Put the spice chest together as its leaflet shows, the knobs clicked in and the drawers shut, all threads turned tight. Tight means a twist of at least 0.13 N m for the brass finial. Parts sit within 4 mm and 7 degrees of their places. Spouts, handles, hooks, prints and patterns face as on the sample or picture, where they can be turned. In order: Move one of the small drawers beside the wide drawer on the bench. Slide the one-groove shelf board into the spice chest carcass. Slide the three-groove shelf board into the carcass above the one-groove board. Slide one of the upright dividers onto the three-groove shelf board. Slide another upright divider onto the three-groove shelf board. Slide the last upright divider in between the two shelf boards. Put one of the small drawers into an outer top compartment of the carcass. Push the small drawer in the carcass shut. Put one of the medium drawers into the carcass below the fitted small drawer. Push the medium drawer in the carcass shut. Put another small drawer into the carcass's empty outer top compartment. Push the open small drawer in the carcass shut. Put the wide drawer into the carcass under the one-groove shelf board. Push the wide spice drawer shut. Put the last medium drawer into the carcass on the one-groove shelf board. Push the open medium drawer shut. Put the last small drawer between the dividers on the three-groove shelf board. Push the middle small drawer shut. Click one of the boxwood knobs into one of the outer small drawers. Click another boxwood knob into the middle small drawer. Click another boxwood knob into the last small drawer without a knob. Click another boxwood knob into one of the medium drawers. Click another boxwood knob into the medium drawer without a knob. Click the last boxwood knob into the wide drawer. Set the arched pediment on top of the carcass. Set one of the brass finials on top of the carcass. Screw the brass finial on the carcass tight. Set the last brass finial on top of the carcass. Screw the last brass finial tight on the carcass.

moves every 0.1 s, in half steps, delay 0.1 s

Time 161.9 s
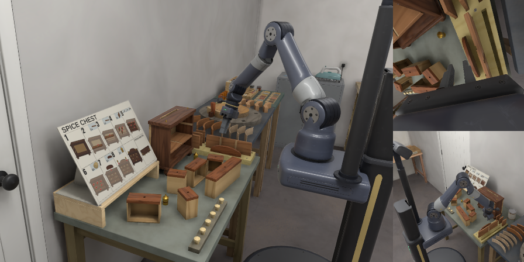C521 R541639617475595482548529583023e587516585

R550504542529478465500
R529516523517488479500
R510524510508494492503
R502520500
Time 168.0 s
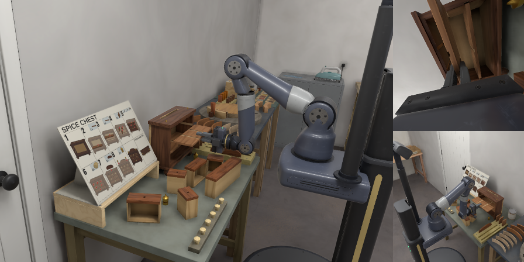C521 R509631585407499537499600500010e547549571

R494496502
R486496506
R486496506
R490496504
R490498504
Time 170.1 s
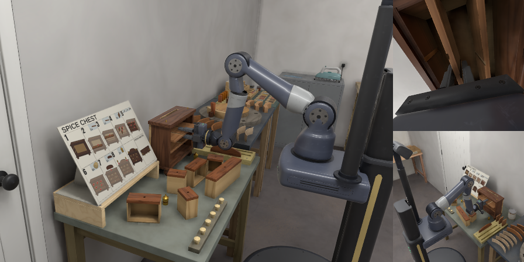C521 R488630594407499538499600500020e547546569

R541498483
R539498485
R526500491
hold
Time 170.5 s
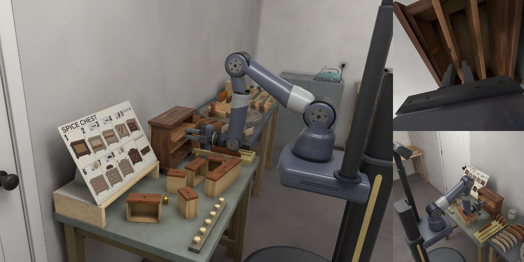C521 R495630591407499538499600500020e547546570

hold
R502498500500500500480
hold
hold
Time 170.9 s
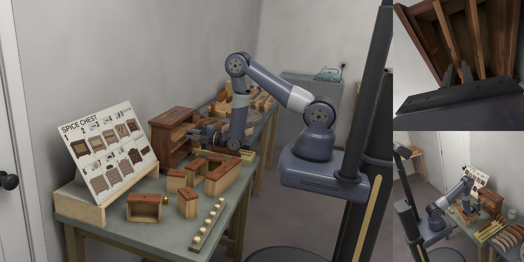C521 R496631590407499538500600500014e547546570

hold
R498498500
R488498504
R476498511
R474498511
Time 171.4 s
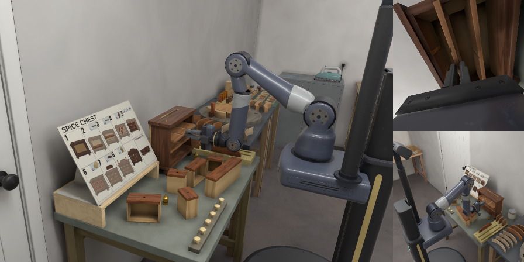C521 R496631591407500538500600500010e547546570

R478498509
R480498509
R480498509
R486498506
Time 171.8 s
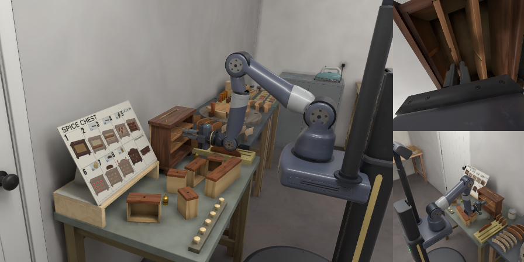C521 R492631592407500538500600500010e547546570

hold
hold
R496498502
R500498500500500502510
hold
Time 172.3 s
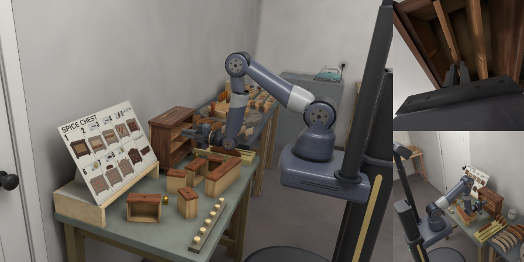C521 R491631592407499538500600500010e547546569

hold
hold
R506498498
R522498491
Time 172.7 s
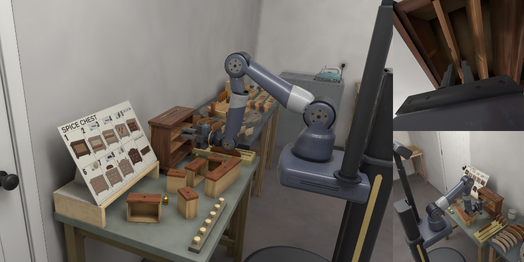C521 R491630592407499538499600500020e547547569

R539498485
R547498482
R543500482
R528500489
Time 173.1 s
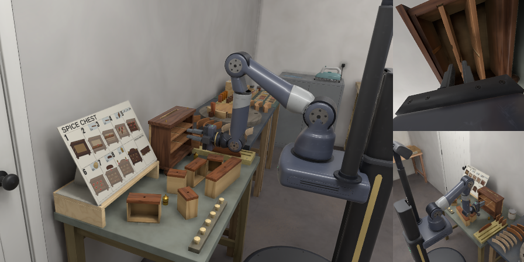C521 R498630590407499538499600500020e547547570

hold
R502498500
R502498500500500500480
hold
hold
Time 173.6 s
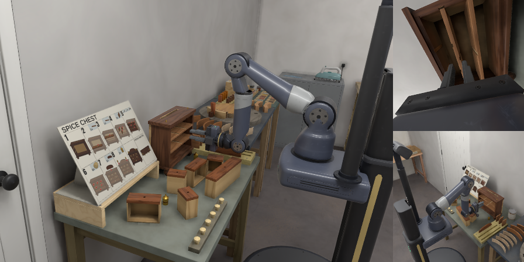C521 R501630588407499538499600500019e547547570

hold
hold
hold
hold
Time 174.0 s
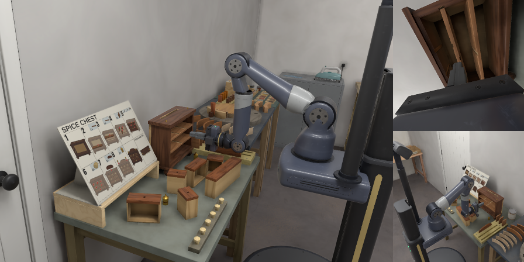C521 R501630588407499538499600500000e547547570

hold
R500500502
R496500502
R492498504
R490498504
R490498504
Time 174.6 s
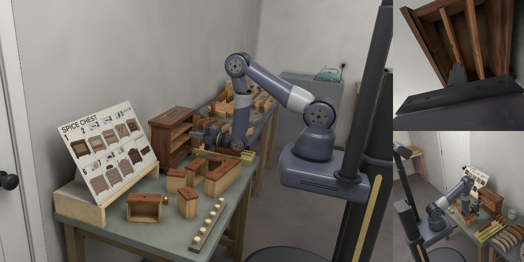C521 R500631589407499538499600500000e547547570

R492498504
R492498504
R492498504
R490500504
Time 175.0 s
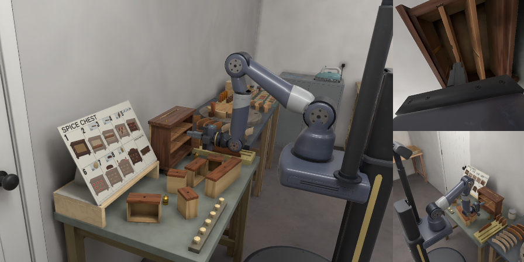C521 R498630590407499538499600500000e547547570

R490500504
R492498504
R492498504
R492498504
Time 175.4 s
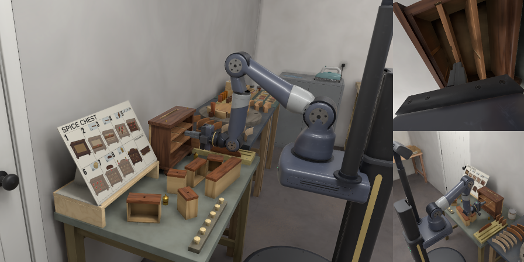C521 R495630591407499538499600500000e547547570

R492500504
R490498504
R492498504
R492498504
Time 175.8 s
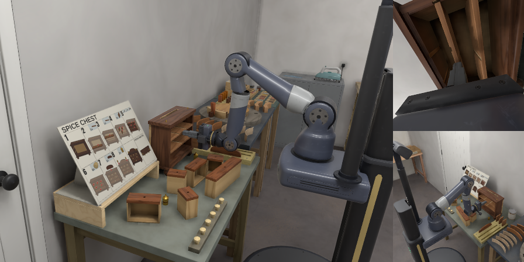C521 R493630592407499538499600500000e547547570

R492500504
R490500504
R488500504
hold
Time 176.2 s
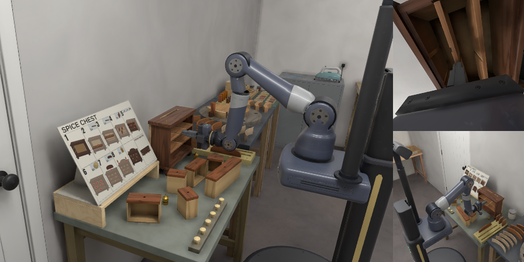C521 R492630592407499538499600500000e547547570

hold
R510500496
R530498491502500496500
R542496499505502478500
R545494514510504458510
